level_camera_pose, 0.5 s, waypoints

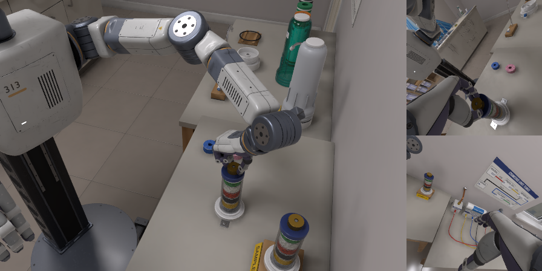R -274 384 254, 0 100 0, 81 0 -58, 96, tips 15 -12 123, 21 106 124, 4 106 125, -13 107 122, -28 104 102. L 79 614 549, 0 100 0, 67 0 -74, 23, tips 15 -26 124, 24 -64 125, 7 -65 126, -10 -43 56, -22 -42 51. Base. Camera 800, 0 68 73, 100 -1 0
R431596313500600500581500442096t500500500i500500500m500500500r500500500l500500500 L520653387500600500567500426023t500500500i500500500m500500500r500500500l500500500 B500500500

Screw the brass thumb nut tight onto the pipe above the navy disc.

R431596314500600500581500442096 L520653388500600500570500429028t500504500i500497500m500497500
